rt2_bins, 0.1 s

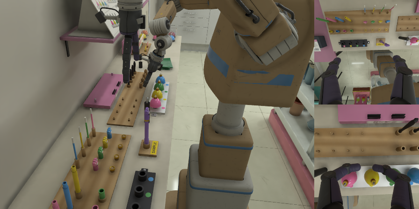R 373 -272 103, 34 -3 -94, -7 -100 1, 25, tips 0 -21 130, 0 20 131. L 342 225 409, 0 0 -100, 0 -100 0, 126, tips 0 75 146, 0 -74 147. Base. Camera 216 854 677, 7 -85 -52, -99 -10 3

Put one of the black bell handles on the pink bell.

0 140 114 129 126 127 121 204 128 128 128 128 128 128 128 128 128 128 128 128 0 128 128 128 128 128 128 128 128 128
